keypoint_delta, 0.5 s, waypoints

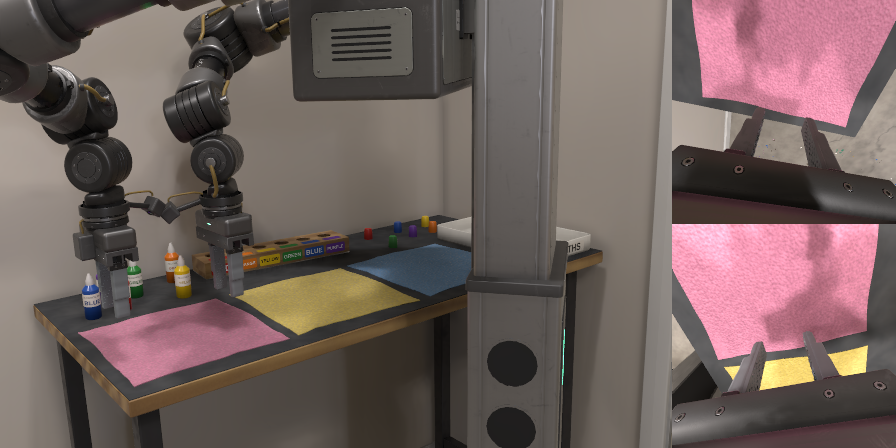R -191 359 1116, 0 100 0, -59 0 81, 46. L -340 345 999, 0 100 0, 59 0 -81, 46. Base. Camera 425, -1 23 97, 100 4 0

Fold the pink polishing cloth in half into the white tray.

R499539499500500500500500500 L507548511500500500500500500 B500500500
